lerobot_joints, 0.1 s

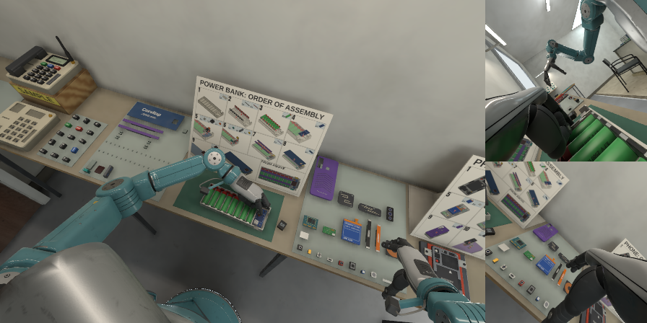R joints 8 59 36 130 67 -100 19, 399 -430 1007, 0 0 -100, 100 0 0, 96, tips 15 -12 123, 21 106 124, 4 106 125. L joints 66 12 -64 68 119 -61 -70, 475 -97 886, -20 -52 -83, 15 82 -55, 0, tips 21 -44 80, 18 -48 125, 6 -43 75. Torso joints 252. Base. Camera 202 -95 1620, 50 13 -86, 33 -94 5
{"right_j1.pos": 8.1, "right_j2.pos": 59.3, "right_j3.pos": 36.2, "right_j4.pos": 129.7, "right_j5.pos": 67.4, "right_j6.pos": -99.6, "right_j7.pos": 18.7, "right_grip.pos": 100, "right_thumb_x.pos": 15.0, "right_thumb_y.pos": -12.0, "right_thumb_z.pos": 123.1, "right_index_x.pos": 21.2, "right_index_y.pos": 105.6, "right_index_z.pos": 124.2, "right_middle_x.pos": 4.1, "right_middle_y.pos": 106.3, "right_middle_z.pos": 125.3, "left_j1.pos": 66.3, "left_j2.pos": 11.6, "left_j3.pos": -63.6, "left_j4.pos": 67.7, "left_j5.pos": 118.7, "left_j6.pos": -61.3, "left_j7.pos": -70.3, "left_grip.pos": 0, "left_thumb_x.pos": 21.1, "left_thumb_y.pos": -44.2, "left_thumb_z.pos": 80.3, "left_index_x.pos": 17.5, "left_index_y.pos": -47.9, "left_index_z.pos": 124.6, "left_middle_x.pos": 6.3, "left_middle_y.pos": -43.5, "left_middle_z.pos": 74.6, "t1.pos": 252.4, "forward.pos": 0.0, "left.pos": 0.0, "turn_left.pos": 0.0}

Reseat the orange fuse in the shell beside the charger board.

{"right_j1.pos": 8.1, "right_j2.pos": 59.3, "right_j3.pos": 36.2, "right_j4.pos": 129.7, "right_j5.pos": 67.4, "right_j6.pos": -99.5, "right_j7.pos": 18.7, "right_grip.pos": 100, "right_thumb_x.pos": 15.0, "right_thumb_y.pos": -12.0, "right_thumb_z.pos": 123.1, "right_index_x.pos": 21.2, "right_index_y.pos": 105.6, "right_index_z.pos": 124.3, "right_middle_x.pos": 4.0, "right_middle_y.pos": 106.3, "right_middle_z.pos": 125.3, "left_j1.pos": 66.3, "left_j2.pos": 11.1, "left_j3.pos": -63.7, "left_j4.pos": 67.4, "left_j5.pos": 118.4, "left_j6.pos": -61.0, "left_j7.pos": -70.3, "left_grip.pos": 0, "left_thumb_x.pos": 21.0, "left_thumb_y.pos": -44.3, "left_thumb_z.pos": 80.4, "left_index_x.pos": 16.5, "left_index_y.pos": -48.0, "left_index_z.pos": 124.6, "left_middle_x.pos": 6.3, "left_middle_y.pos": -43.4, "left_middle_z.pos": 74.5, "t1.pos": 252.2, "forward.pos": 0.1, "left.pos": -0.1, "turn_left.pos": 0.0}
